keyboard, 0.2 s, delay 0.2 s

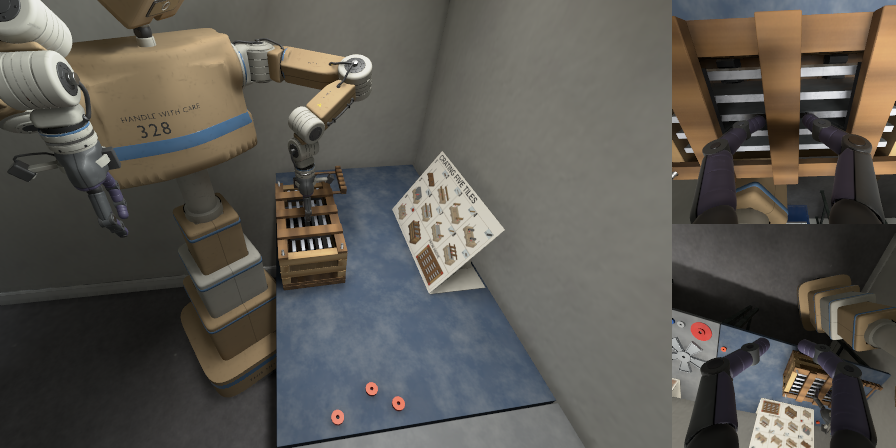R -373 371 407, 0 100 0, -42 0 91, 33, tips 0 -25 146, 0 24 146. L -82 658 776, 0 100 0, 17 0 -99, 43, tips 0 30 146, 0 -30 147. Base. Camera 821, 1 68 74, 100 -2 0

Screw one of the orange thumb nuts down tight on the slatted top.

R> x1 L> r15 w1 x1
